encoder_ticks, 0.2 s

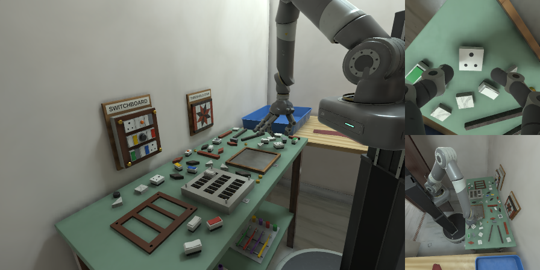R joints 59 41 -24 121 34 32 -130, 149 -442 909, 4 0 -100, 99 10 4, 52, tips 0 -39 176, 30 125 157, 0 37 178, -30 124 158. Torso joints 870. Base. Camera 532 602 1291, 2 -94 -33, -100 0 -8
2718,2513,1773,3419,2436,2408,567,52,0,-39,176,30,125,157,0,37,178,-30,124,158,870,0,0,2048

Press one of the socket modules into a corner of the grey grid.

2721,2517,1777,3418,2441,2403,566,53,0,-39,176,30,125,157,0,37,178,-30,125,157,870,0,0,2048
